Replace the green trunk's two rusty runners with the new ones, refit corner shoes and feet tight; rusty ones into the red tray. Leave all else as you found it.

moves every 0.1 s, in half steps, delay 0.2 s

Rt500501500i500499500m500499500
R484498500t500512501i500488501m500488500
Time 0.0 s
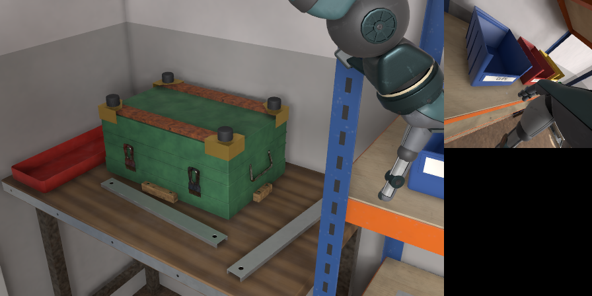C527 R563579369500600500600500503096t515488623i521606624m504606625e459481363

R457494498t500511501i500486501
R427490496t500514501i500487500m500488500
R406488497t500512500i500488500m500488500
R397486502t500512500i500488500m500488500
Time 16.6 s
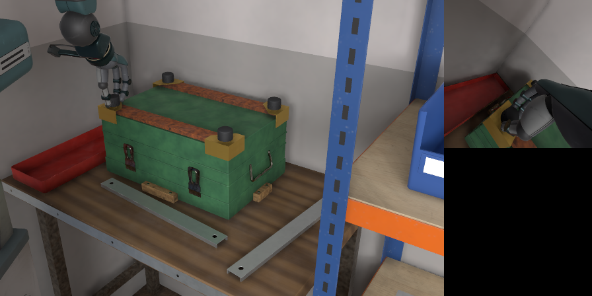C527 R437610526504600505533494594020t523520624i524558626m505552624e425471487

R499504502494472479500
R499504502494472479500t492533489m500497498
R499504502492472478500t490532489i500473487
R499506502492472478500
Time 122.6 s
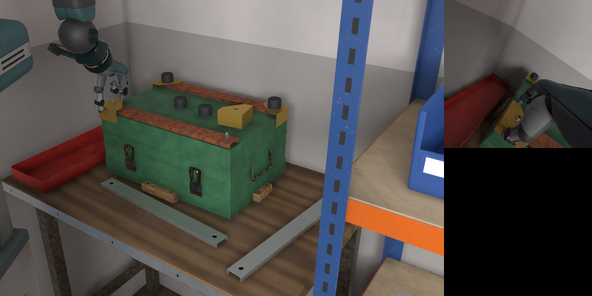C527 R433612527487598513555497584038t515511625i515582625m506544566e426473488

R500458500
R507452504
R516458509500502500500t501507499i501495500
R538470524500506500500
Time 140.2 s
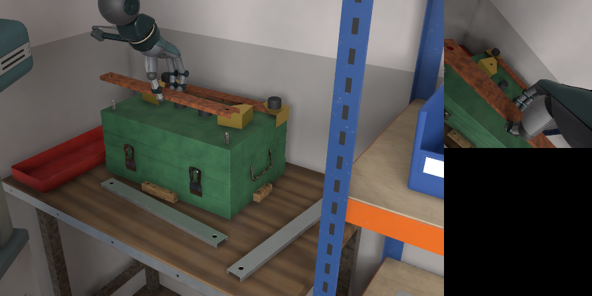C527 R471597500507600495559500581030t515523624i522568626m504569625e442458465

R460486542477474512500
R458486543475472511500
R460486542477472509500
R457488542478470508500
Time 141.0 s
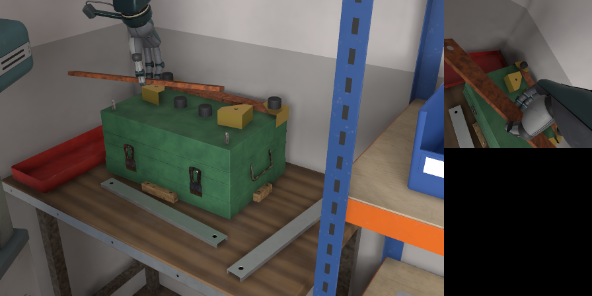C527 R456593514503595468526530592030t515523624i522568626m504569625e430455470

R454498539488464498500
R454500539491462498500
R452500538491464498500
R453500537491464498500
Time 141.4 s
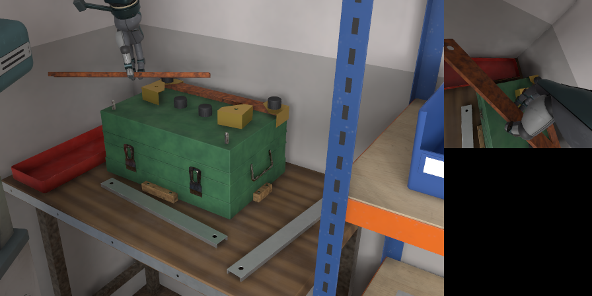C527 R447593522512591461502539592030t515523624i522568626m504569625e425457475

R453500537494462498500
R453500537494462498500
R452502535494464498500
R452502535494464498500
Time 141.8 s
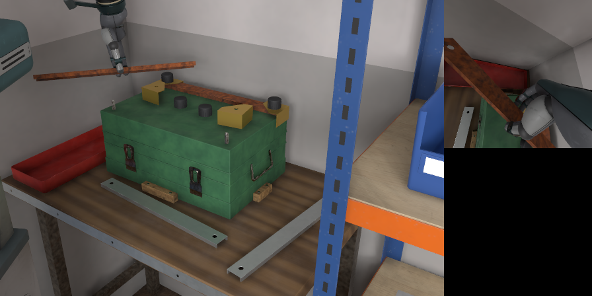C527 R438593529525589461478545587030t515523624i522568626m504569625e419460480

R453502537494464498500
R453500537493462496500
R452500535493462496500t504529491m501490496
R452504535494464498500
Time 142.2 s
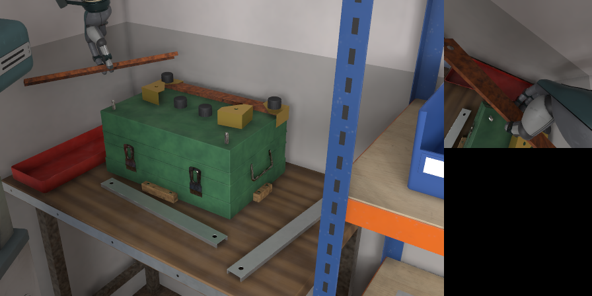C527 R429593537537586465457549576030t515523624i522568626m504569625e413463484

R453522537494464498500
R458542535494466498500
R469572524496476499500
R481594513498486499500
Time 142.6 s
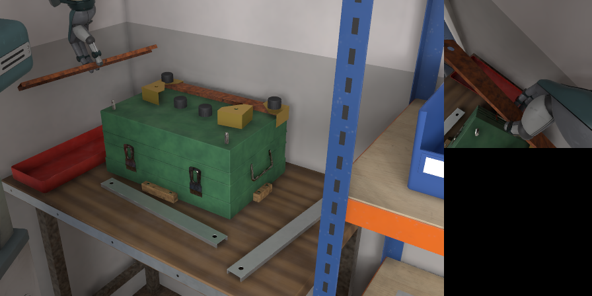C527 R420596544547584472440554559030t516523624i522568626m505568625e408470490

R492608504
R497610500
R501610498
R500602500
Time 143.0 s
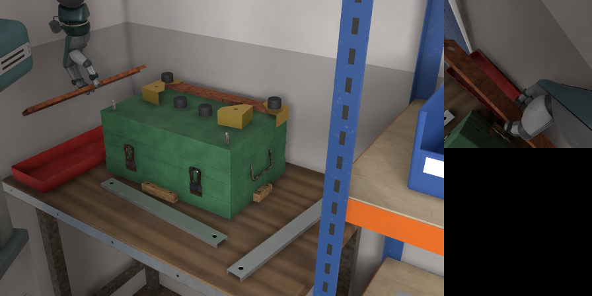C527 R416616547550583475435555552030t516523624i522568626m505568625e407487498

R498582499
R498556499
R500526500
R500508500
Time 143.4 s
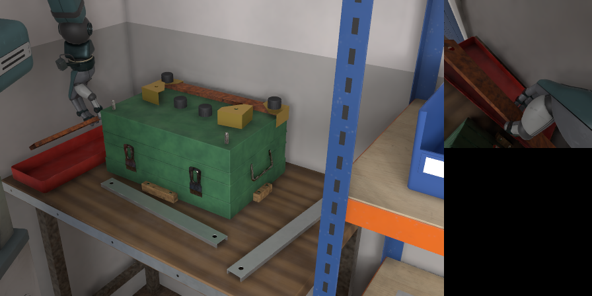C527 R416635547550583475435555553030t516523624i522568625m505568625e407501502

hold
hold
hold
R500514500
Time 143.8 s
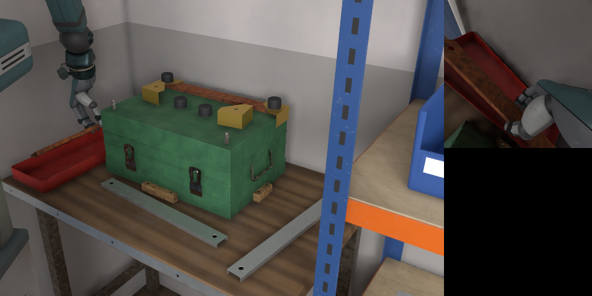C527 R416638547550583475435555553030t516523624i522568625m505568625e407502502

R498532499
R500538497
R500534500
R500528500500500500500
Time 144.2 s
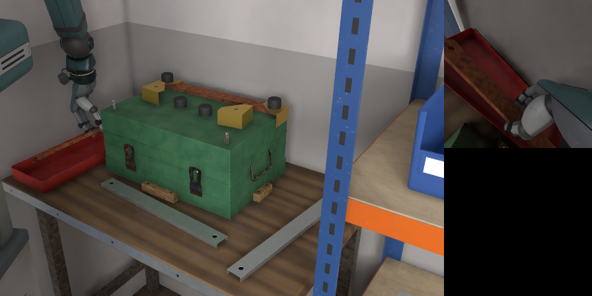C527 R416643547550583475435555553030t516523624i522568625m505568625e407507503

R498524499
R498520499
R500518500t502522494i498484495m500493498
R500512500t501508499i499495499m500498500
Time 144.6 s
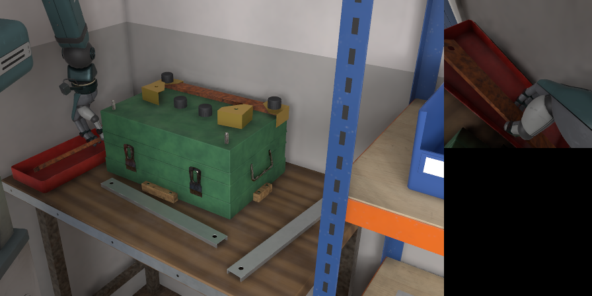C527 R416648547550583475435555553030t516523624i522568625m505568625e407513503

Rt500499500i500501500m500501500
Rt500497500i501503500m500503500
Rt500495500i501505500m500505500
Rt499490499i500511499m500511499
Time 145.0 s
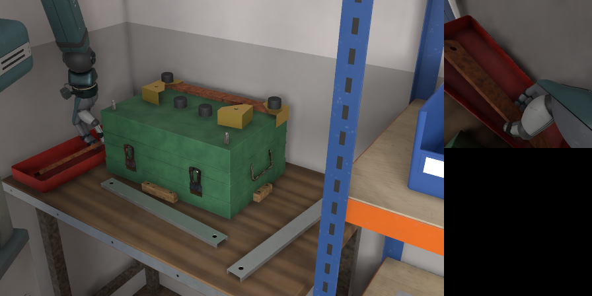C527 R416650547550583475435555553035t516521625i521571626m505570625e407514503

Rt499493500i500509500m500508500
Rt499497500i499505500
hold
Rt500501500
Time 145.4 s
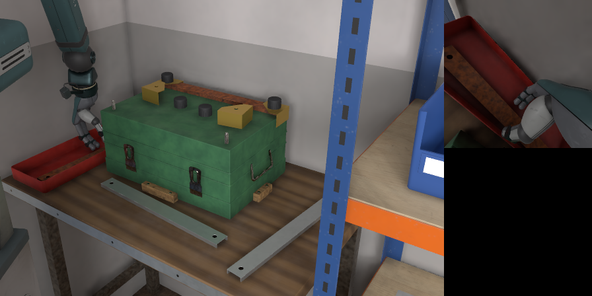C527 R416650547550583475435555553051t515514624i521580626m505580625e407514503

hold
Rm499500500
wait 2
R500476500
R500452500
R500436500
R501434498
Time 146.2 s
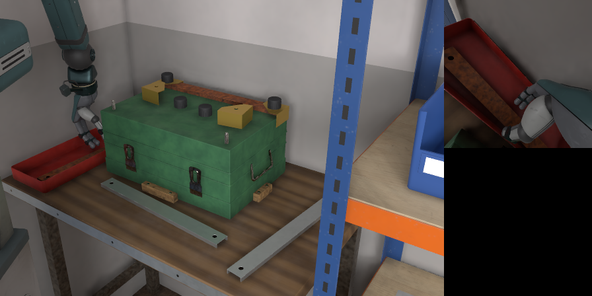C527 R416645547550583475435555553051t515514624i521580626m504580625e407509503

R501434498
R501442498
R500464500
hold
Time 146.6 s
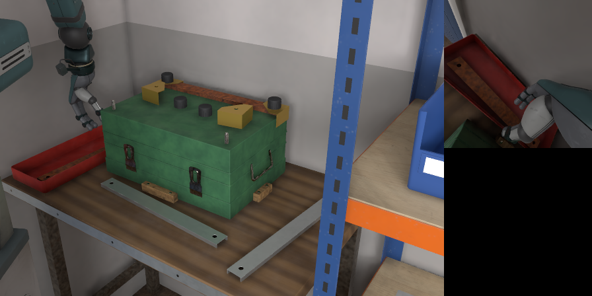C527 R416632547550583475435555553051t515514624i521580626m504580625e407497501

hold
hold
hold
hold
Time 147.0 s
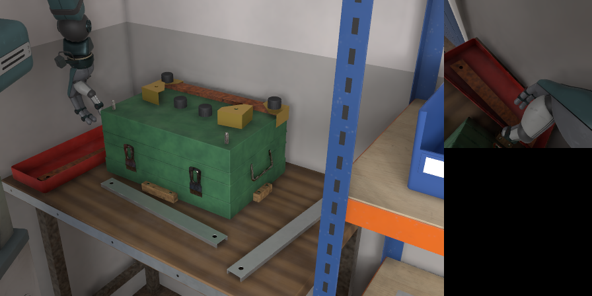C527 R416630547550583475435555553051t515514624i521580626m504580625e407496501

Ri500501500m500499500
Rt500494501i499507501m500490497
Rt500485501i497517501m501471479
Rt500478499i495522498m502466459
Rt500480498i495517497m502479461
Ri497509497m501493473
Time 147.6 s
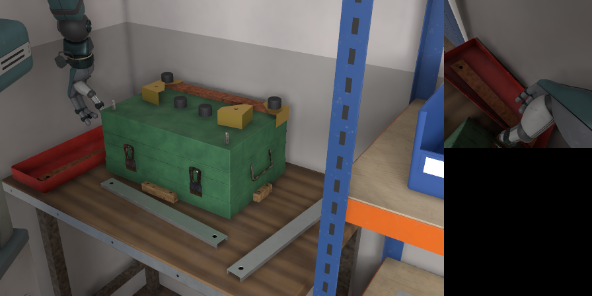C527 R416630547550583475435555553059t515500625i518597626m505551603e407496501

hold
Rm500499494
hold
hold
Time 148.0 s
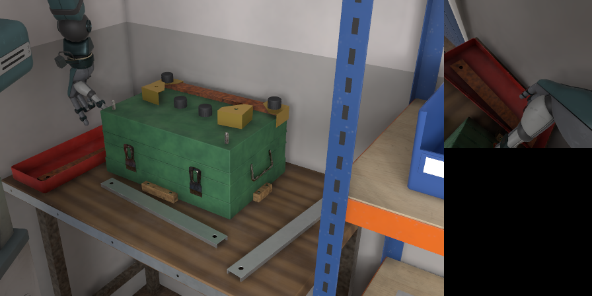C527 R416630547550583475435555553071t515488623i515605623m506544576e407496501

R500472500
R500440500
R501412498
R504400493500502500500
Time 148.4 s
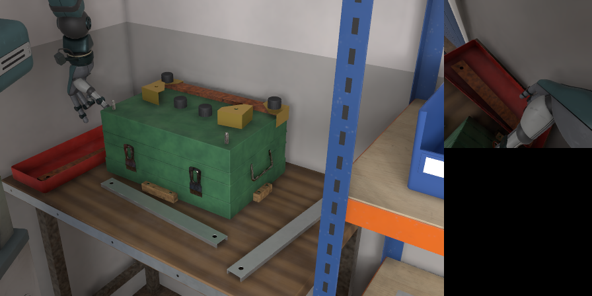C527 R416625547550583475435555553072t515488623i515605623m506544575e407491500

R511394483503508500500
R519398469504516501500
R527416452509524502500
R534438437512530502500
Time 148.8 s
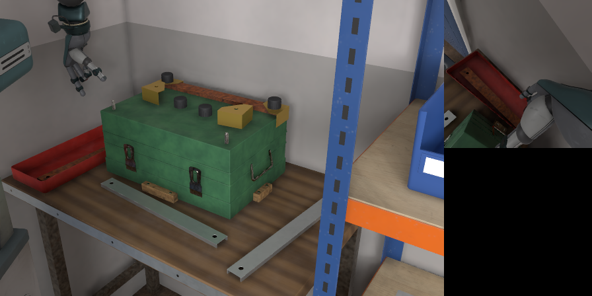C527 R418604543548584474438553558072t515488623i515605623m506544575e408472491

R538464430513534503500
R539484428513536503500
R539496431513536503500
R538498433514534502500
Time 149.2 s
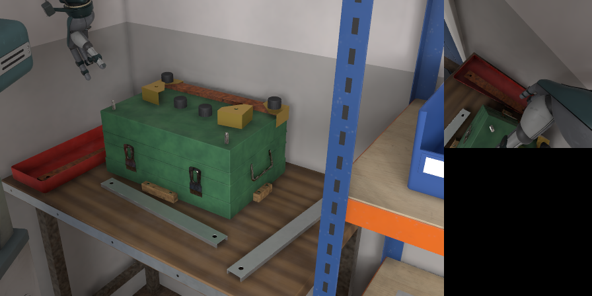C527 R425595530541587472453546575072t515488623i515605623m506544575e412459481

R538500433514534502500
R538500433514534502500
R537500434513536503500
R536500436513536503500
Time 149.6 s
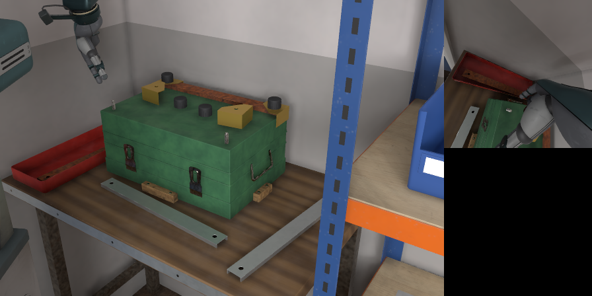C527 R432595516532591473473536589072t515488623i515605623m506544575e417454475

R537500437514534502500
R537500437514534502500
R536500439514534502500
R533500439512534502500
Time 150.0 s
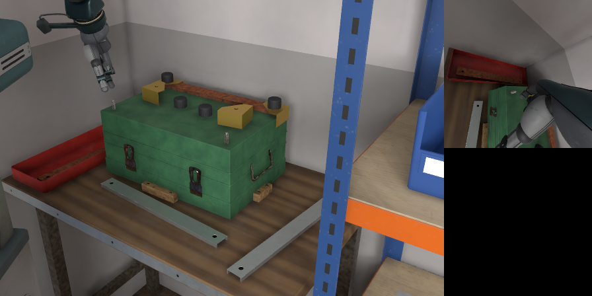C527 R439595503523594475497526596072t515488623i515605623m506544575e423451469

R535502440507534504500
R535508443502536507500
R532516446499536510500
R531526448495534512500
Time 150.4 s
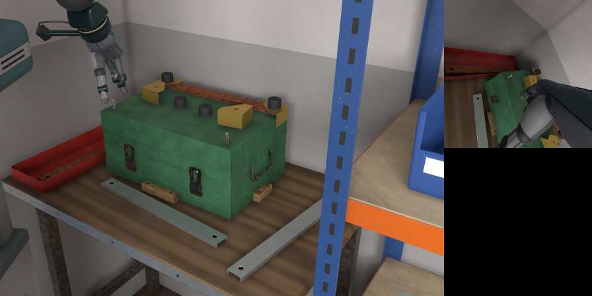C527 R445596491514596476521521596072t515488623i515605623m506544575e429451466

R528546448498534509500
R527564452505534504500
R521570466515526494500
R512568479523518485500
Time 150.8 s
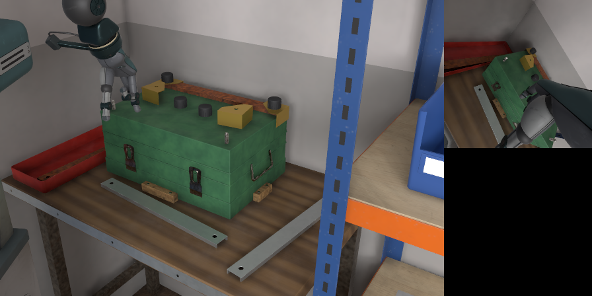C527 R450605481501597475542522588072t515488623i515605623m506544575e440459467

R504564485523510482500
R502566491520506485500
R503582497513506490500
R500594500508504496500
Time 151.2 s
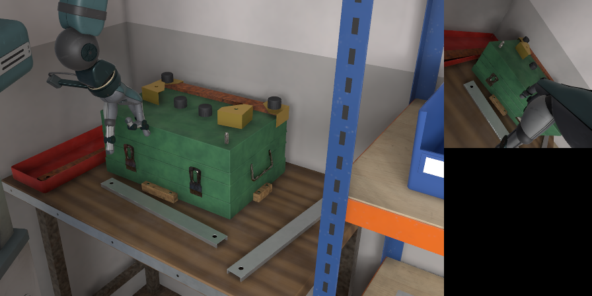C527 R452619478509599489552505585072t515488623i515606623m506544575e452480476

R500580500504504498500
R498554499503502500500
R500526500
hold
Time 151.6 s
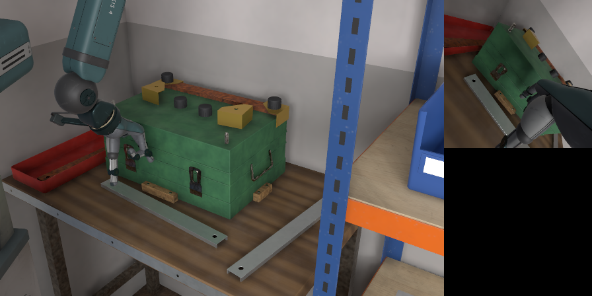C527 R452635478510599493554500584072t515488623i515606623m506544575e456500480

R500500500
hold
R500500500
hold
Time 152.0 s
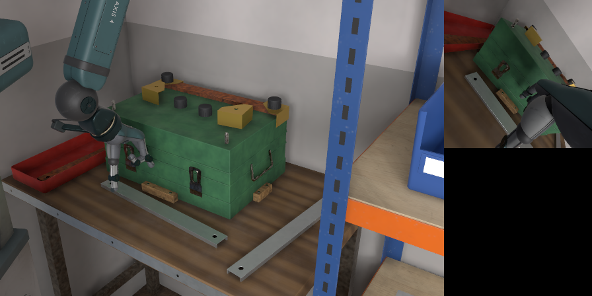C527 R452636478510599493554500584072t515488623i515606623m506544575e457501480

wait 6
R509516489500506500500
R518532481500510500500
R525544474500512500500
R526546475500512500500
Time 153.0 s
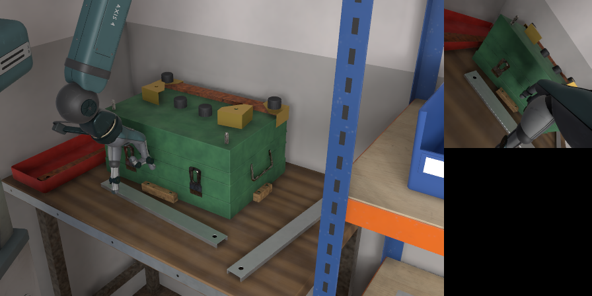C527 R453639476510599493557500582072t515488623i515606623m506544575e459505479

R523544475500512500500
R521540481501510498500
R513536490
R508532499500502500500
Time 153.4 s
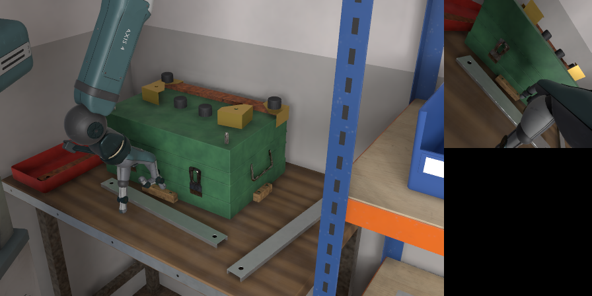C527 R458648472509599492564500577072t515488623i515606623m506544575e464514474

R504524501
R503518500
R500516500
R500514500
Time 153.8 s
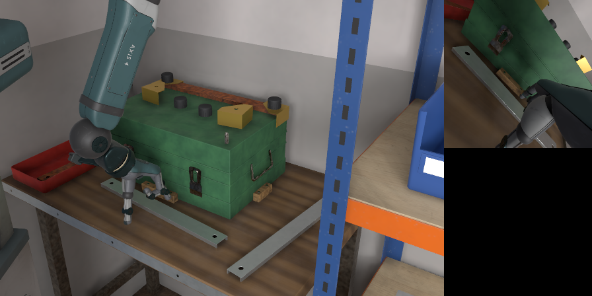C527 R459654472509599492565500576072t515488623i515606623m506544575e465520474

R500510500
hold
hold
hold
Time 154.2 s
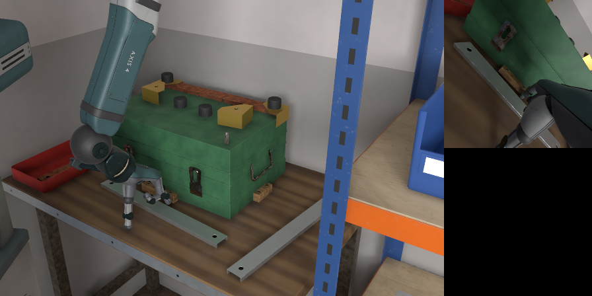C527 R459656472509599492565500576072t515488623i515606623m506544575e465522473

hold
R494500495
R489500488
R486500483498500499500
R484498481
R489496485
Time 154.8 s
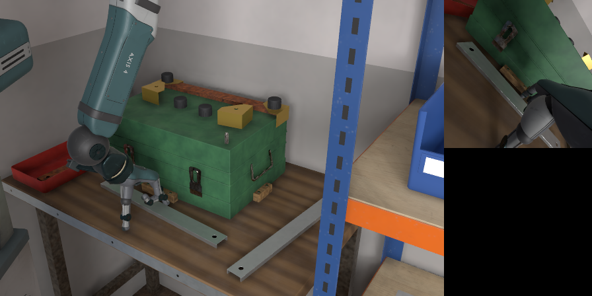C527 R458656470510599492565500576072t515488623i515606623m506544575e465523473

R492494491
R495494496
hold
hold
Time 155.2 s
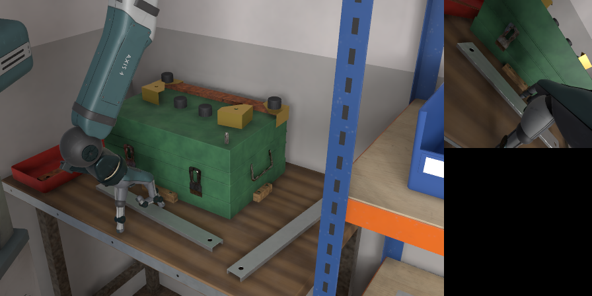C527 R456655467510599491565500576072t515488623i515606623m506544575e465523473

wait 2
R502488507500498500500t500514501i500485502
R506478515500496500500t500517500i500481497
R508480531500494500500t500515497i500484495
R509490542502492501500t500512490i501486483
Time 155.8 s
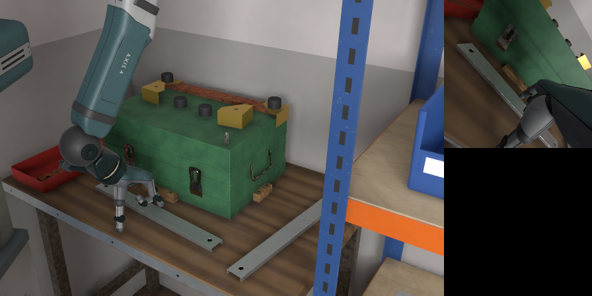C527 R456653468510599492564500577060t515495624i515597625m506544575e465520474

R509496542502494501500t501512484i500496492
R507498532502496501500t500507489i500497492
R504498517t500504492i500499496
Rt499503500i500495498m500500499
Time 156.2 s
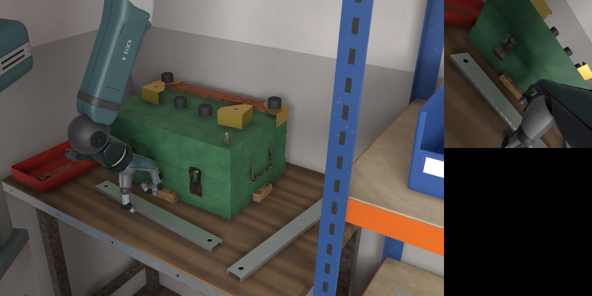C527 R458651476510599492561500580034t516513612i515581612m506544575e462516477

R499500502t500501498i500499498
Rt500500499i500500499
hold
hold
